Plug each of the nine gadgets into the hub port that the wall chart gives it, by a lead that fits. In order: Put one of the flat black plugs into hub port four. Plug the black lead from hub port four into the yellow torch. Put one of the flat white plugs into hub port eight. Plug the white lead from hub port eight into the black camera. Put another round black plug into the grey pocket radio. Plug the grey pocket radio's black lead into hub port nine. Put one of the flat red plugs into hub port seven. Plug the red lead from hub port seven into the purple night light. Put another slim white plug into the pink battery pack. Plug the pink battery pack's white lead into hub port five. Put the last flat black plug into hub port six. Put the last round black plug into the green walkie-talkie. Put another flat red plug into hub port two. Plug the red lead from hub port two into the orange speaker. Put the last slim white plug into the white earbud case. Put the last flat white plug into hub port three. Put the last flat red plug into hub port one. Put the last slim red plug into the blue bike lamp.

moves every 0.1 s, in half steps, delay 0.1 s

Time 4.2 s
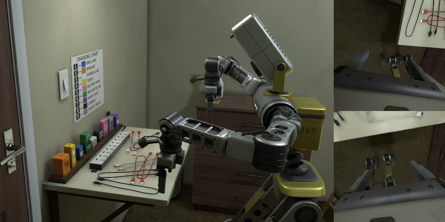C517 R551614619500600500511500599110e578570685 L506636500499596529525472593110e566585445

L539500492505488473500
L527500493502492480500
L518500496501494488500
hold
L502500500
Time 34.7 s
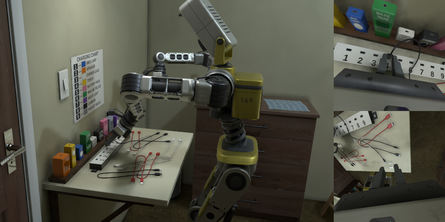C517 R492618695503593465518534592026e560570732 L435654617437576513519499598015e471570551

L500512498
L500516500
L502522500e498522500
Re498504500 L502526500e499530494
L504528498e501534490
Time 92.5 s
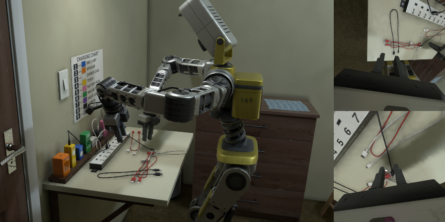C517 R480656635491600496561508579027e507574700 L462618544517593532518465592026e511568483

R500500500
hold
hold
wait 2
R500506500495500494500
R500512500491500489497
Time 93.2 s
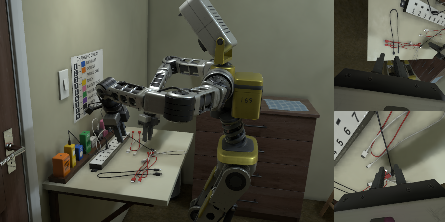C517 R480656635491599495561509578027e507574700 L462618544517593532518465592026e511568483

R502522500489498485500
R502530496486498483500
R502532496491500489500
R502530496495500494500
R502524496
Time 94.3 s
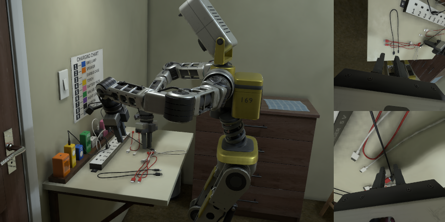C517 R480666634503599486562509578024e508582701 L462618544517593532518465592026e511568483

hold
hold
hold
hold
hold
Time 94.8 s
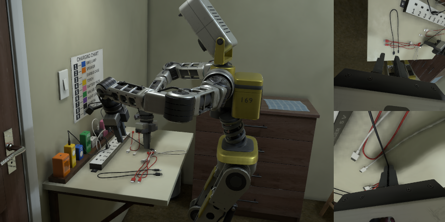C517 R480666634503599486562509578002e508582701 L462618544517593532518465592026e511568483

hold
hold
hold
hold
hold
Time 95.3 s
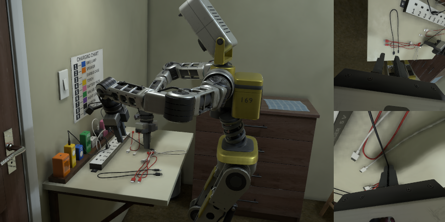C517 R480666634503599486562509578002e508582701 L462618544517593532518465592026e511568483

hold
hold
hold
hold
R500498500
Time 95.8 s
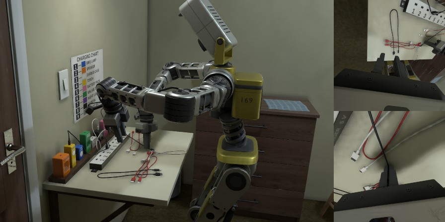C517 R480666634503599486562509578002e508582701 L462618544517593532518465592026e511568483

R500490500
R500478500
R502464504500498500500e503474508
R505452512500496500500
R511450527500490500500
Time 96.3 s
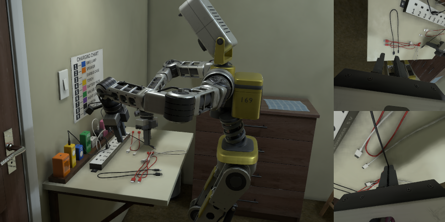C517 R480660634503599486561509579002e508579702 L462618544517593532518465592026e511568483

R516456543500482500500
R519462556500476500500
R522466564500474498500
R525468568500474498500
R525468570502474500500e555476545
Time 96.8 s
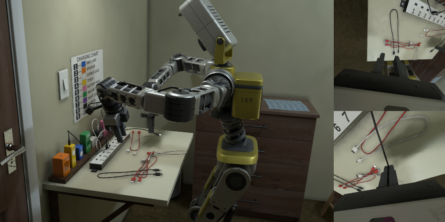C517 R485649648506599486545510589002e517573712 L462618544517593532518465592026e511568483

R525468570502472500500e554474539
R525468568502472498500
R525468568500472498500
R524472566500474500500
R523486556500478500500
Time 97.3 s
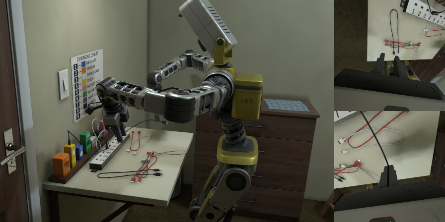C517 R492640666509599488522510597002e532568723 L462618544517593532518465592026e511569483

R520504546502484500500
R517532533502490500500
R514554519
R511564513
R509566511500500500500
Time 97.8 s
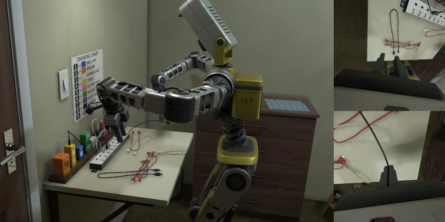C517 R496647676510599490511509599002e542571728 L462618544517593532518465592026e511569483

R511566511e496518498
R511564509
R509556507
R507546505
R502530502
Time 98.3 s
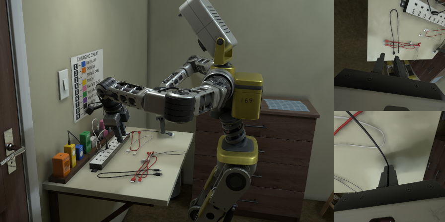C517 R499664678511599490511509599002e541576727 L462618544517593532518465592026e511568483

R500518500500500500520
R498508500
hold
hold
hold
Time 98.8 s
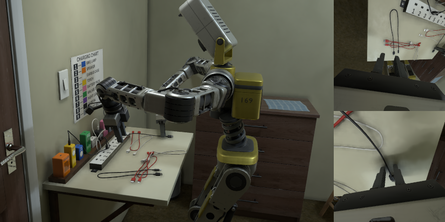C517 R499667678511599490511509599022e540578727 L462618544517593532518465592026e511568483

R500494500
R500486500500500500503
R498472502
R494462505
R494458505
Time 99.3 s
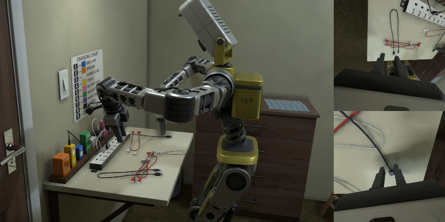C517 R499663678510599490511509599025e541577727 L462618544517593532518465592026e511568483

R496460504500500500503
R496470502
R498480502
hold
hold
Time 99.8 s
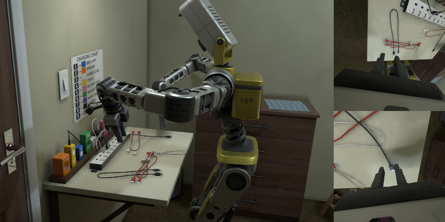C517 R498655679510599490511509599028e543574728 L462618544517593532518465592026e511568483

R500500500
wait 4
R500496500501498492500e481492494
R500494500502494480500
R498490498503490464500
R500488496503488451500
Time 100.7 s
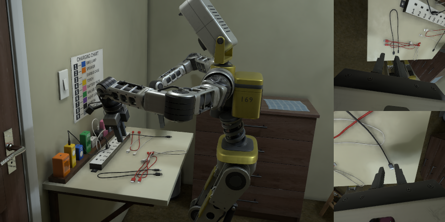C517 R498654679521597491509507599028e540573727 L462618544517593532518465592026e511568483

R499486494505486445500
R501490494507486443500
R501502494505486445500
R504516496503488451500e432534436
R508532497503490468500e453534450
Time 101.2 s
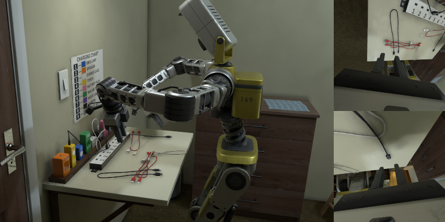C517 R498652678565576500498501600028e519577713 L462618544517593532518465592026e511568483

R510542499502494482500
R510538499
R508528501
R504514502
hold
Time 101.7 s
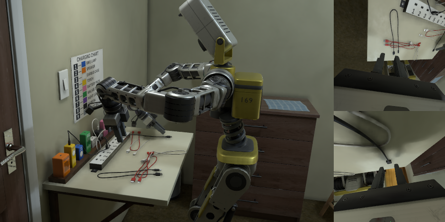C517 R500661678574567504495500600028e512584706 L462618544517593532518465592026e511568483

hold
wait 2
R504504500
R510506499500498500497
R516512500500496498500
R520516500500496498500
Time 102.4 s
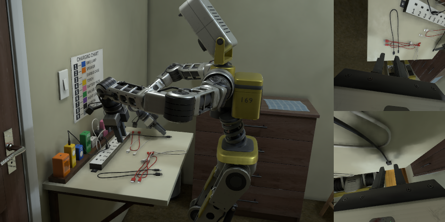C517 R502662678574567504494500600025e512585706 L462618544517593532518465592026e511568483

R520518500500496500500
R516518500
R510514501
R504510502
hold
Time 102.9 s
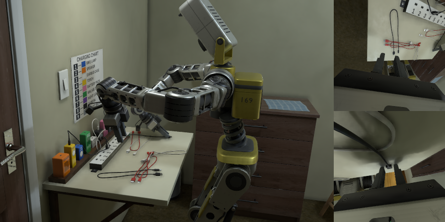C517 R506666678574567506492500600025e514587707 L462618544517593532518465592026e511568483

hold
R500502500500500500475
hold
hold
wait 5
R500492500
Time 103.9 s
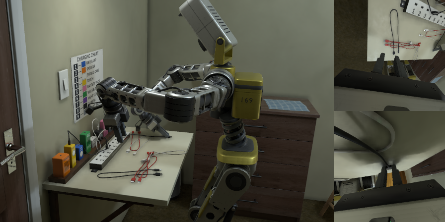C517 R506666678574567506492500600015e514587707 L462618544517593532518465592026e511568483

R498478498500500502500
R485458495501502512500
R469442493502504526500e512446523
R447434489502506542500e521432528
R430432483503508556500
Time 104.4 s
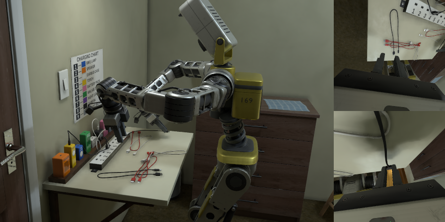C517 R501657677564576506494498600015e515580710 L462618544517593532518465592026e511568483

R418436482504508562500
R414446480504508564500
R406466479502510564500
R401484477502510564500e504480500
R397494478504508566500
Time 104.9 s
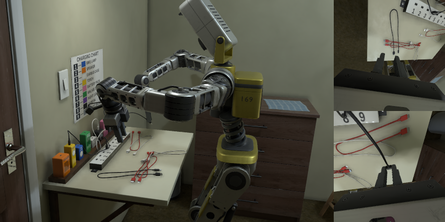C517 R478643672513599505505494600015e521567716 L462618544517593532518465592026e511567483

R395498476504508566500
R397502478504508566500
R404510481504508564500
R421522489504508560500
R439534496503508556500
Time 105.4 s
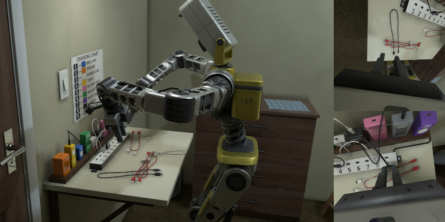C517 R452644666456589510516496599015e518568713 L462618544517593532518465592026e511569483

R464542499502504540500e493546495 Le498500500
R482546502500502524500e495538494
R492538503 Le498494502
R498526500500500504500
R500512500
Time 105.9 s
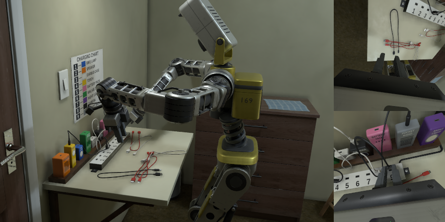C517 R444653666435575513519500598015e516578712 L462618544517593532518466592026e511569483

R502506502
hold
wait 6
R500502500
R502506500
R502508500
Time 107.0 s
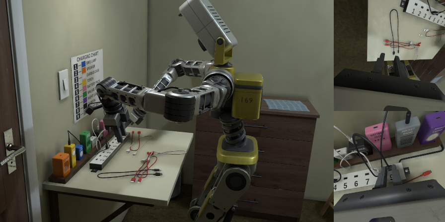C517 R445655666435575513519500598015e516579711 L462618544517593532518465592026e511568483

R500512500
R500516500
R502520500
R502526500500500500500
R504530500
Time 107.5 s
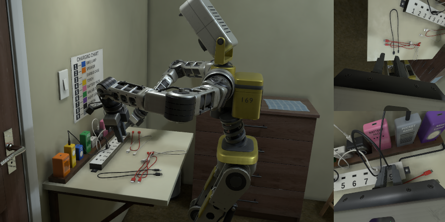C517 R445657666434574513519500598015e516581711 L463618543516593532518465592026e511568483

R504532500
R506526499
hold
hold
R502514500
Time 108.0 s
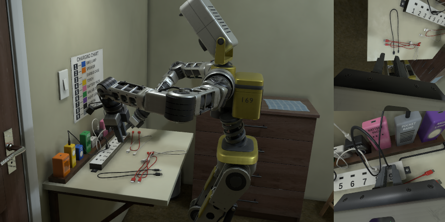C517 R445658666432572514519500598015e517583711 L463618543516593532518465592026e511568483

R500502500
R500498500
hold
hold
hold
